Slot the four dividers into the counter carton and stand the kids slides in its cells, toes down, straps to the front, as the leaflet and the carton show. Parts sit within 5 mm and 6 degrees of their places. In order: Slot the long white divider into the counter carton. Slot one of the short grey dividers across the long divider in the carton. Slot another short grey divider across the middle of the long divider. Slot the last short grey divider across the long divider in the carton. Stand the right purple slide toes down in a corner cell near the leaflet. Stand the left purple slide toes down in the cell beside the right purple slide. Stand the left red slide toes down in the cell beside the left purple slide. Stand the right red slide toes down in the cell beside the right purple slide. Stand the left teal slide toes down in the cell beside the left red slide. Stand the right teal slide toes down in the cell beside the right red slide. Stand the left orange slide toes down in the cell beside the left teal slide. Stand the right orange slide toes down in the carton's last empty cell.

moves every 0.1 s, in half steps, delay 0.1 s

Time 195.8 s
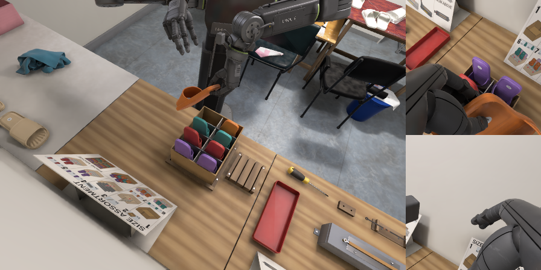C559 R499591369542577451469462413081t513490603i520585606m505589605r492534555l482533550e426599442 L519625365443581512458459581008t513471604i520451606m505450605r492465547l482465543e604572411

L508508525482544481500
L510508527480544481500
L510508527480544481500
L508508527482544481500
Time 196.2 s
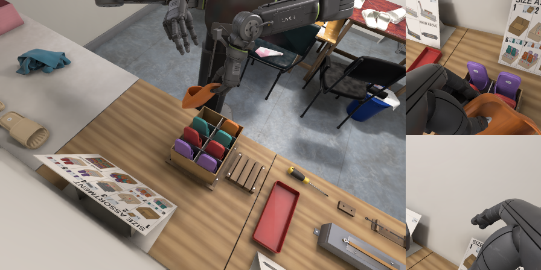C559 R499591369542577451469462413081t513490603i520585606m505589605r492534555l482533550e426599442 L521627368455588515475471593008t513471604i520451606m505450605r492465547l482465543e606572411

L508508527482544481500e507492506
L508508527482544481500
L510508527482544481500
L510508527482544481500
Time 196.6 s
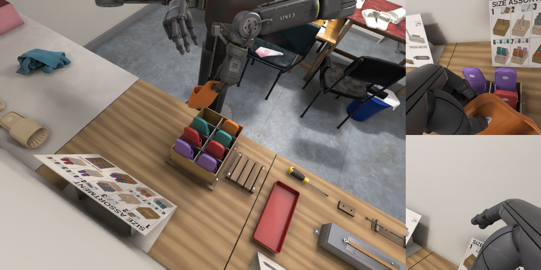C559 R499591369542577451469462413081t513490603i520585606m505589605r492534555l482533550e426599442 L522629372468594515495483598008t513471604i520451606m505450605r492465547l482465543e607571412

L510508527482544481500
L508510529482544481500t501487496i498508497r500499500
L508510529482544481500
L509510529480544481500
